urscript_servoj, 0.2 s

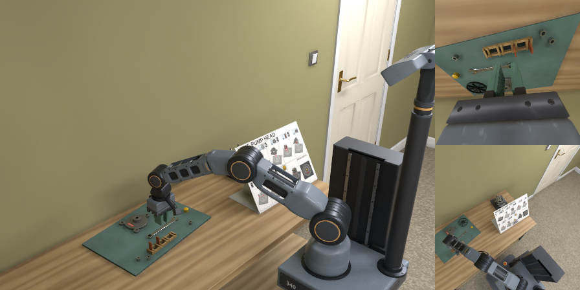R joints 70 56 59 -1 61 16, 270 -575 131, 1 -7 -100, 100 9 1, 16. Torso joints 572. Base. Camera 1105 533 1097, -65 -63 -43, -69 72 -2
servoj([1.2158, 0.9788, 1.0368, -0.0152, 1.0573, 0.2727])
rq_move(212)
set_torso([0.572])
set_base([0.000, 0.000, 0.0000])

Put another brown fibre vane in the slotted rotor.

servoj([1.1992, 1.1564, 0.7879, 0.0018, 1.1789, 0.2556])
set_base([0.000, 0.000, 0.0001])
